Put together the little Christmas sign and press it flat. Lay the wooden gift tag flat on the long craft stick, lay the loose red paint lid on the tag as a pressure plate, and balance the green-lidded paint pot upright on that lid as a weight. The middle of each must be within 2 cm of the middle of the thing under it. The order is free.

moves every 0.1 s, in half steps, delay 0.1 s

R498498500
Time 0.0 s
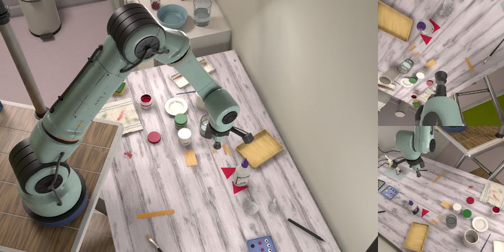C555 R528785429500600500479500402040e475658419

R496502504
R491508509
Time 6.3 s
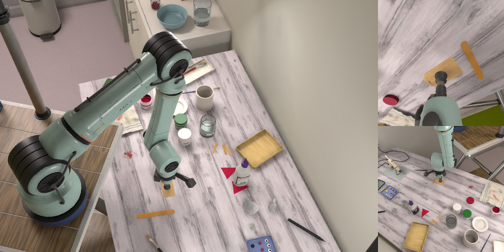C555 R486837417500600500479500402000e490697439

R463510430
R476512453
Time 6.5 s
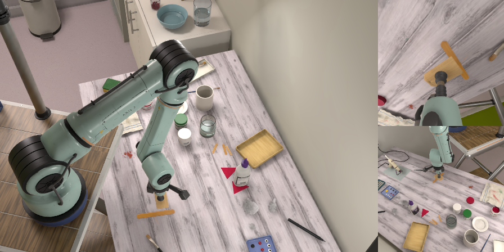C555 R481838408500600500479500402000e495700435

R486512475
R493506489
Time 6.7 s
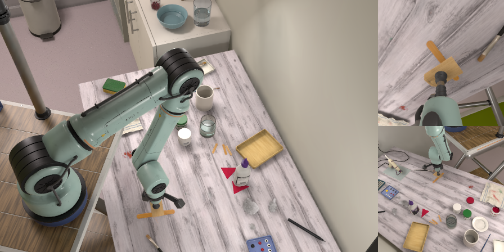C555 R478840402500600500479500402000e498703432

hold
hold
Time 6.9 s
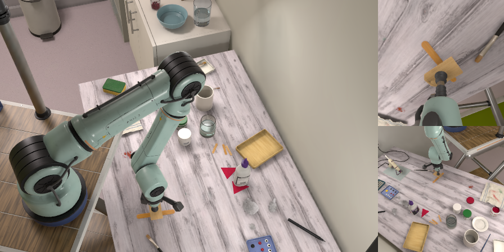C555 R477841401500600500479500402000e499705431

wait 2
R500500502
hold
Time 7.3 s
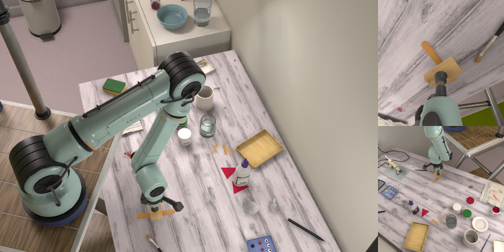C555 R477841401500600500479500402000e499705431

R498500500
hold
hold
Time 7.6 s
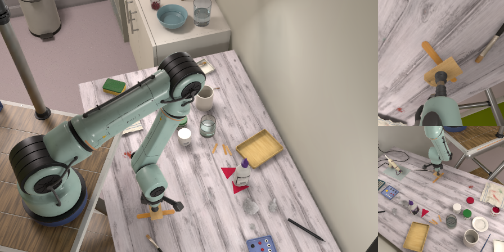C555 R477841401500600500479500402000e499705431

R498508500
R498520502
R498528502
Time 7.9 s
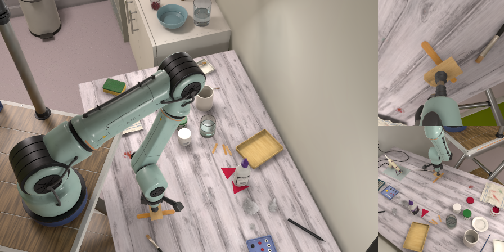C555 R477842401500600500479500402000e499706431

R498532502
R498526500
